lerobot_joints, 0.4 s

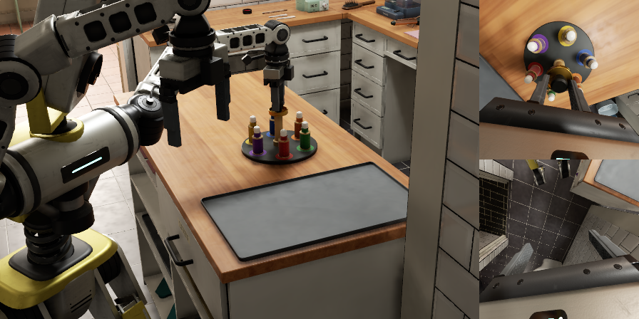R joints 152 -6 -131 50 -18 106 -138, 404 5 432, 0 0 -100, 0 100 0, 110. L joints 63 119 -78 52 107 -89 -49, 36 762 143, 0 0 -100, -29 96 0, 38. Torso joints 387. Base. Camera 1071 -747 848, -56 71 -43, 80 60 -5
{"right_j1.pos": 152.2, "right_j2.pos": -6.3, "right_j3.pos": -130.7, "right_j4.pos": 50.4, "right_j5.pos": -17.5, "right_j6.pos": 105.7, "right_j7.pos": -137.5, "right_grip.pos": 100, "left_j1.pos": 63.4, "left_j2.pos": 119.5, "left_j3.pos": -78.2, "left_j4.pos": 52.4, "left_j5.pos": 107.2, "left_j6.pos": -88.6, "left_j7.pos": -49.0, "left_grip.pos": 35, "t1.pos": 386.8, "forward.pos": 0.0, "left.pos": 0.0, "turn_left.pos": 0.0}

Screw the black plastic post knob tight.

{"right_j1.pos": 152.2, "right_j2.pos": -6.2, "right_j3.pos": -130.7, "right_j4.pos": 50.6, "right_j5.pos": -17.5, "right_j6.pos": 105.5, "right_j7.pos": -137.5, "right_grip.pos": 100, "left_j1.pos": 59.4, "left_j2.pos": 119.8, "left_j3.pos": -79.0, "left_j4.pos": 52.3, "left_j5.pos": 111.3, "left_j6.pos": -86.6, "left_j7.pos": 0.9, "left_grip.pos": 35, "t1.pos": 387.4, "forward.pos": 0.0, "left.pos": 0.0, "turn_left.pos": 0.0}
